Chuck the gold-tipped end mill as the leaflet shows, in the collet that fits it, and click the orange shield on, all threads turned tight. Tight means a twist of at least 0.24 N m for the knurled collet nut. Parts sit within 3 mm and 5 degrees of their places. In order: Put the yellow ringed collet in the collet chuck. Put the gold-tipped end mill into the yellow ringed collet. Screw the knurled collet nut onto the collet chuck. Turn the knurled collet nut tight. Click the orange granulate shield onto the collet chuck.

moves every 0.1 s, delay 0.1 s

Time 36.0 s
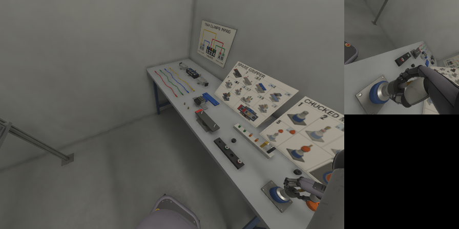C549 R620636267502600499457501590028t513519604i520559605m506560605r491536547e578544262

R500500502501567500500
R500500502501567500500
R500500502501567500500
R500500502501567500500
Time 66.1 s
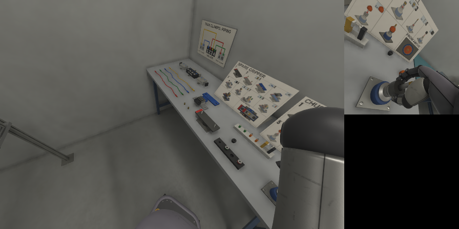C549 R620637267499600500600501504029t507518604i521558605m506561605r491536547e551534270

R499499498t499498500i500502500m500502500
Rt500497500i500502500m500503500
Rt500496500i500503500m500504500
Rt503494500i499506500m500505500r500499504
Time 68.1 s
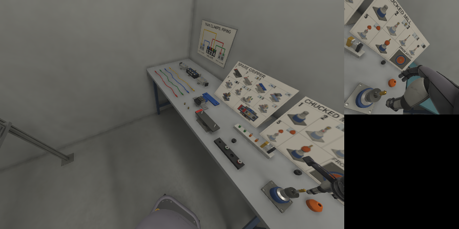C549 R626613265499600499597501524055t512506604i520573606m505573605r491534555e557513244

R529500493500478500500
R529503492500478500500
R529506492501478499500
R529510492501478499500
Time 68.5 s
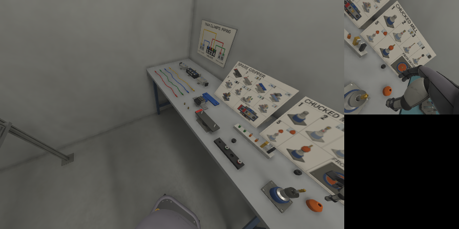C549 R636614263499600499587501549055t512506604i520573606m505573605r491534555e573515225

R529515492501478499500e551542421
R530519493500478499500
R529526493500479500500
R527533493500479500500e535575448
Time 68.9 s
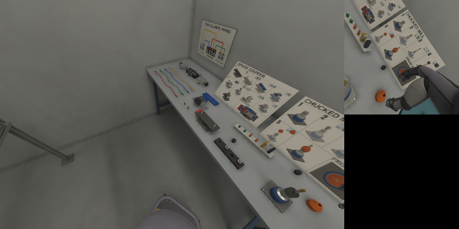C549 R647620260500600499572501570055t512506604i520573606m505573605r491534555e590532199

R523541494500480500500e528571469
R519546496500481499500e521567482
R513546497500486499500
R507542497501490499500
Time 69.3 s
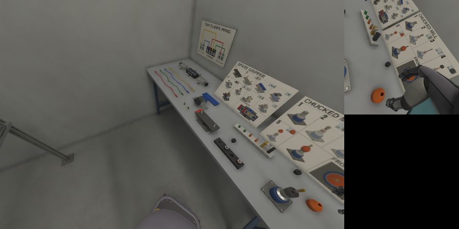C549 R654635259500600499554501584055t512506604i520573606m505573605r491534555e598556190

R503532498
R500524499501497500500
R499514500500499500500
hold
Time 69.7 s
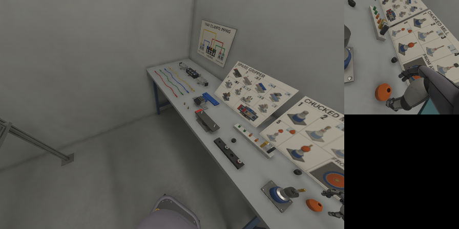C549 R655645258500600500550500587055t512506604i520573606m505573605r491534555e600564190

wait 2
R499499500
hold
R499503500
R498511500
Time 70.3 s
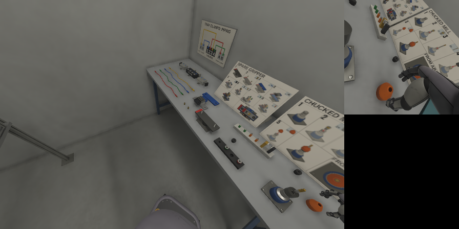C549 R655646258500600500550500587055t512506604i520573606m505573605r491534555e600565191

R498520500
R499527500
R499528500
R499524500501500499500
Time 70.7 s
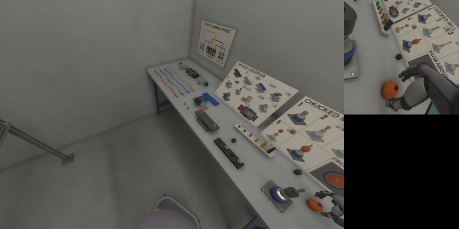C549 R655654258500600499550501587055t512506604i520573606m505573605r491534555e601567194

R499516501
R499508500
R499502500500500500500
hold
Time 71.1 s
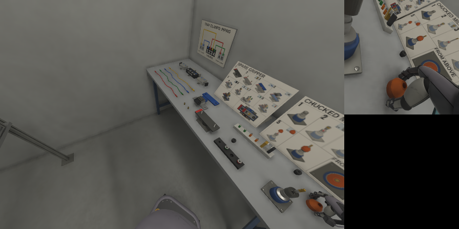C549 R655658258500600500550500587055t512506604i520573606m505573605r491534555e602570196

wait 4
R498499501
hold
hold
hold
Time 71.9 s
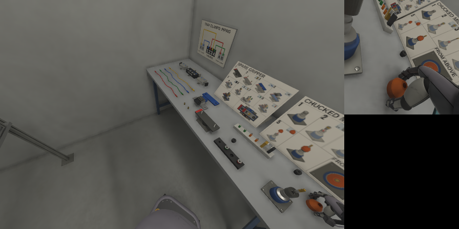C549 R655658258500600500550500587055t512506604i520573606m505573605r491534555e602570196

Rt500505500i500497500m500496500
Rt500513500i500489500m500488500
Ri500489500m500488500
Rt500503500i500495500m500495500
Rt501511498i499497499m500496498r500500499
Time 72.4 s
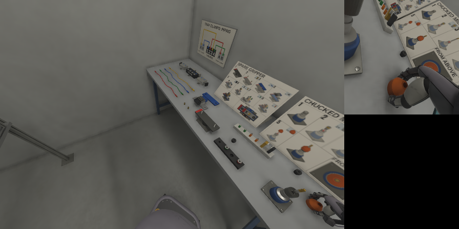C549 R655658258500600500550500587039t512513605i520565606m505565606r491534555e602570196

Rt502528493i498490498m500489496r500500497
Rt504541484i498482495m500482493
Ri498481495m500481493
R499497500t504540483i498478494m500478492r500500498
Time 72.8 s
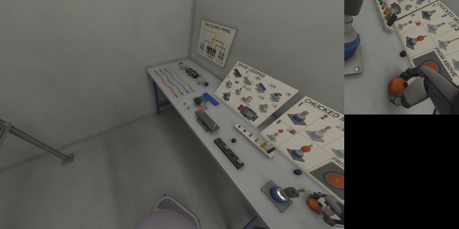C549 R655658258500600500550500587036t513516604i520565605m505565605r491534553e602570196

R499488500r500500498
R499476500r500500498
R497461500500501500500e493492479
R495449501500502500500t505537485i498480495m498479493r500501498e488507466
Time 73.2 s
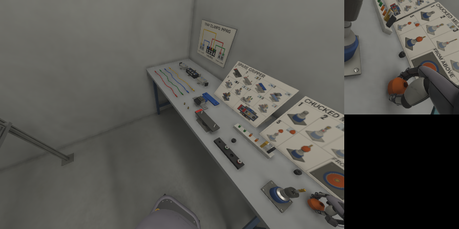C549 R655654258500600500550500587036t512516605i520564605m506565605r491534551e601567193

R491445502500503500500t504533488i498482496m498481494e483536457
R489444504500505500500t504531489i498484496m499482494r500501498e483549464
R485444505500507499500t504529491i498485497m500484496r500501498e485541475
R479441505499510499500t503528491i498486497
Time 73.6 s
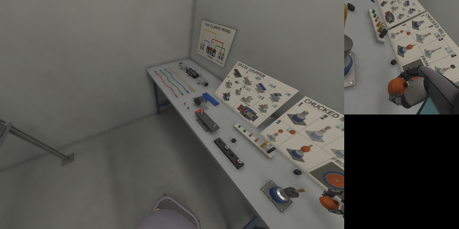C549 R652636259499600501553500585036t512516605i521564605m505565605r491535548e595580180

R469442507499512499500t503527492m500485496
R460446509499515500500
R452456512500517500500t503530490i498484497m500484495
R446469514500519500500t503532489i498484496m499483494
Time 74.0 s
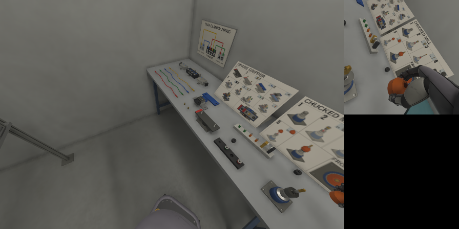C549 R641617262500600500565500576036t513515605i520564605m505565606r491536547e593584177

R445484515500519500500t503533488i498483496m499482494
R450498513499518500500t503535487i498482495m500481493
R462508510500515501500
R477516507500510501500
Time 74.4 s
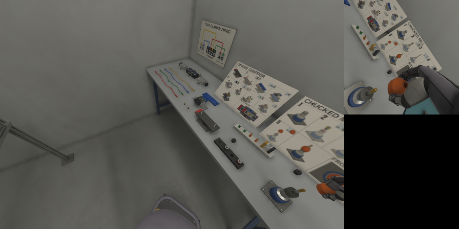C549 R624612266501600500581499559036t513516605i520564605m505565605r491536547e595580178

R489515504500506501500i498482496
R496510502
hold
Rt504534488i497484496m499482494
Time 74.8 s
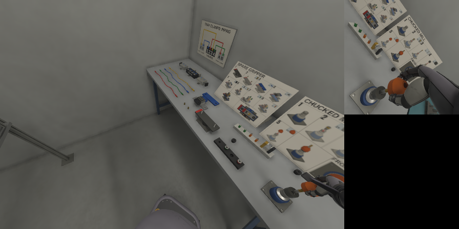C549 R620616267500600500585500553036t512515605i521564605m506565605r491536547e595579179

hold
Rt504532488m499483494
hold
hold
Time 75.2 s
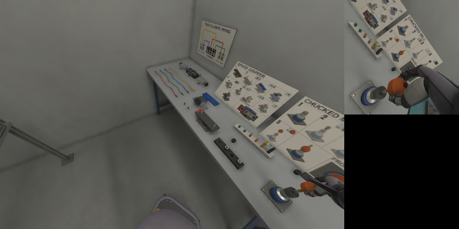C549 R620616267500600500585500553036t513515605i520564605m506564605r491536547e595579179

Rt503534488m499482494
Rt503535487i498483496
hold
hold
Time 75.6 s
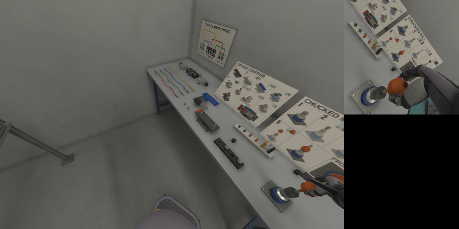C549 R620616267500600500585500553036t513515604i520564605m505564605r491536547e595579179

R499506501
R498512501
R498517500
R498518500
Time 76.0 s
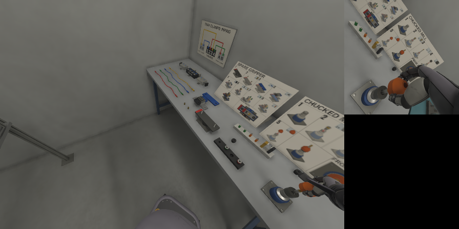C549 R619620267500600500585500553036t513515604i520564605m505564605r491536547e595579179

R499519500
R499519501
R499519501
R499519501501500500500
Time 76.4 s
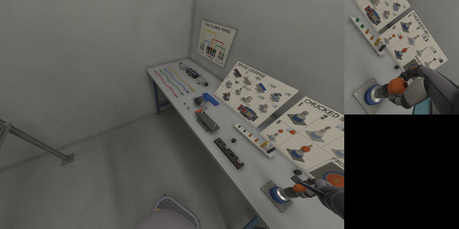C549 R619626267500600500585500553036t513515604i520564605m505564605r491536547e595579179

R499518500
R499518500
R499517500
R499516501
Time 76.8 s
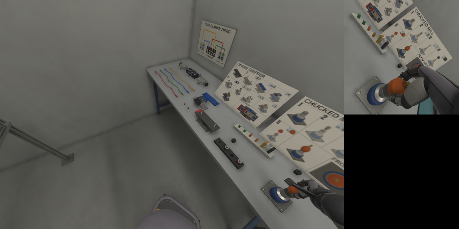C549 R619633267500600500585500553036t513515604i520564605m505564605r491536547e595579179

R499513501
R499510501
R499508500
R499510500
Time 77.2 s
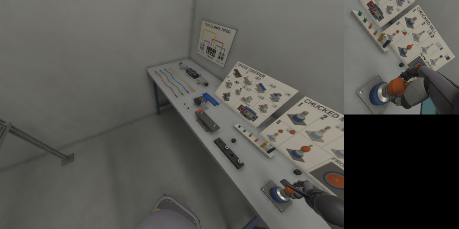C549 R620636268501600501585499553036t513516604i520564605m505564605r491536547e596578180

R500513500
R500514500t503536487i499482496
R500513500
Rt504537486
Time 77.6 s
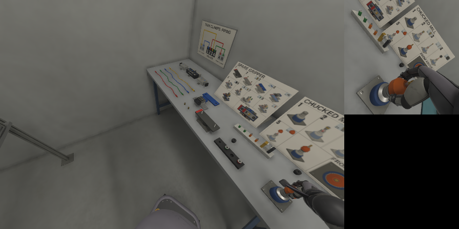C549 R620637268501600502585498553036t513515604i520563605m504564604r491536547e597578181

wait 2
R500511499
Rt503536487
hold
R500510499
R500506499
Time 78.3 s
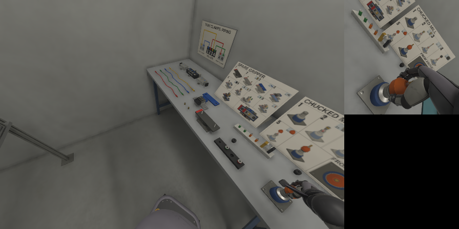C549 R620637268501600502585498553035t513515604i521562605m504564604r491536547e597577181

R500501499t503535487i497485496
R500496499
R500492499
hold
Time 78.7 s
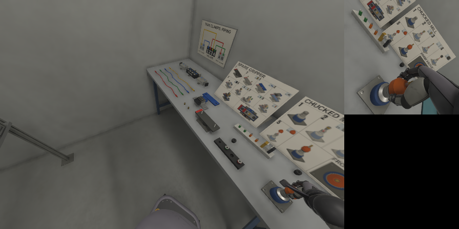C549 R619636267500600501585500553036t513515604i521563605m504564605r491536547e595579179

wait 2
Rt501527492i498488497m500487496
Rt500509498i499496499m500495499
Rt500499500i500501500m500501500
Rt500498500i500502500m500502500
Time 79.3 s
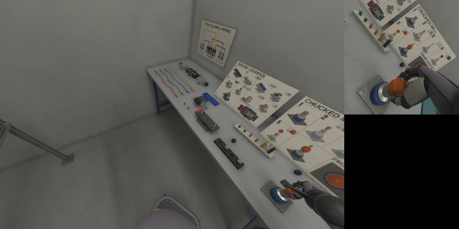C549 R619636267500600500585500553037t514514604i521564605m504565605r491536547e595579179

R499495500t500497500i500503500m500503500
Rt500497500i500503500m500504500
Rt499492500i499508500m500508500r500499504
Rt499494500i499506500m501505500
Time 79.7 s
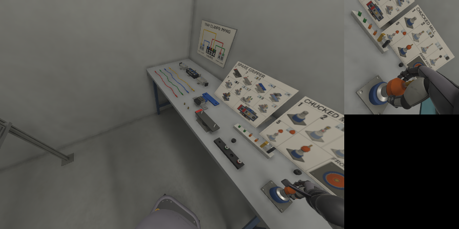C549 R619635267500600501585500553045t514511605i521567605m504569605r491536547e595579179

Rt499497500i499503500m501502500r500499505
Rr500499504
R499498500t500501500r500499504
R499490500
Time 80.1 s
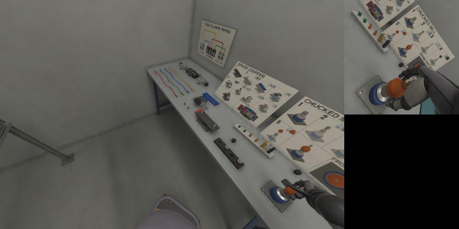C549 R619635267500600501585500553054t513506605i520572605m505572605r491534553e595579179

R499480501
R499467501
R499457501
R498447500
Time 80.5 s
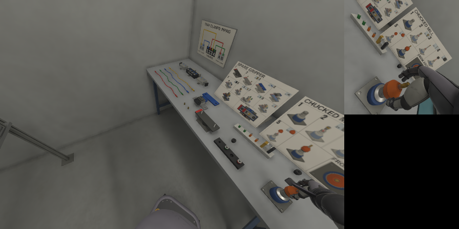C549 R619627267500600501585500553053t513507605i520572605m505572605r491534555e595580179

R497443498
R492444495
R486449492
R480460488
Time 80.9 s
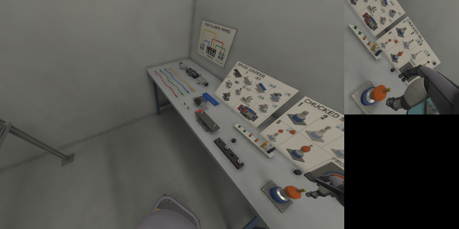C549 R618608266500600501585500553053t513507605i520572605m505572605r491534555e595579179

R477473486
R479488487
R483499490
R490503495
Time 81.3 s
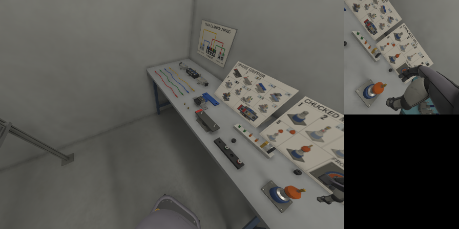C549 R611600262500600501585499553053t513507605i520572605m505572605r491534555e594582177

hold
R498501500
hold
hold
